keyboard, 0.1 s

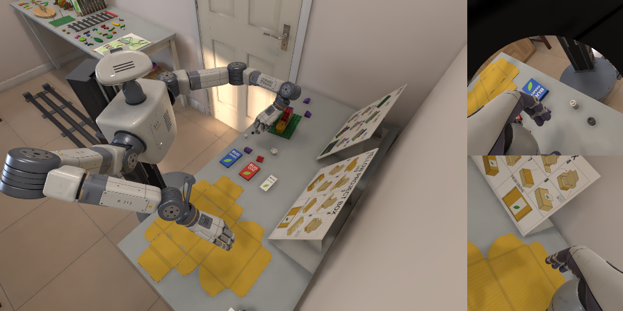R -81 800 311, 0 100 0, 97 0 -23, 96, tips 15 -12 123, 21 106 124, 4 106 125, -13 107 122, -28 104 102. L 124 843 843, -2 100 5, 88 0 47, 46, tips 16 -16 124, 23 -78 125, 6 -77 126, -10 -40 66, -21 -39 59. Base. Camera 930, -2 78 63, 100 2 0

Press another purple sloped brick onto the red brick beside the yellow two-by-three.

L> a7 f3 s7 k1 e6 x1
